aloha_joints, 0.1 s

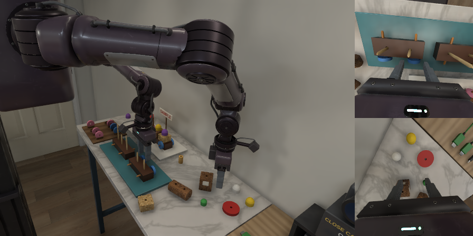R joints 92 48 -127 84 -55 5 -7, 500 -333 87, 0 0 -100, -73 -69 0, 57. L joints 66 7 -100 86 -75 -23 168, 369 -38 55, 1 0 -100, 0 100 0, 50. Torso joints 855. Base. Camera 10 -756 604, 53 73 -43, 82 -57 4
[1.152, 0.121, -1.746, 1.495, -1.304, -0.408, 2.931, 0.46, 1.612, 0.840, -2.210, 1.461, -0.969, 0.083, -0.115, 0.52, 0.855, 0.000, 0.000, 0.000]

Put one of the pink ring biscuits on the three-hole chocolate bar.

[1.244, 0.135, -1.758, 1.584, -1.339, -0.337, 2.954, 0.46, 1.615, 0.842, -2.210, 1.464, -0.971, 0.083, -0.114, 0.52, 0.854, 0.000, 0.000, 0.000]
